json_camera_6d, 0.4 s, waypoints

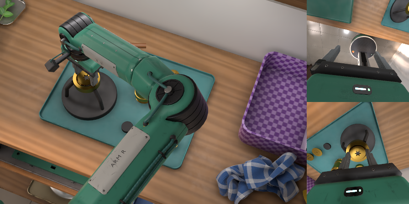R -187 -74 1421, -2 47 88, -78 -56 28, 48. L -521 -87 1170, -1 49 87, 95 29 -15, 110. Camera 2095, 2 -48 -88
{"right": {"position": [-0.187, -0.074, 1.421], "rotation": [-0.625, 0.681, -0.381, -0.780, -0.557, 0.284], "gripper": 0.048}, "left": {"position": [-0.521, -0.087, 1.170], "rotation": [0.321, -0.825, 0.465, 0.947, 0.286, -0.146], "gripper": 0.110}}

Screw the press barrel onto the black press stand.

{"right": {"position": [-0.186, -0.075, 1.419], "rotation": [-0.625, 0.681, -0.381, -0.780, -0.557, 0.284], "gripper": 0.058}, "left": {"position": [-0.521, -0.087, 1.170], "rotation": [0.320, -0.825, 0.465, 0.947, 0.286, -0.145], "gripper": 0.110}}
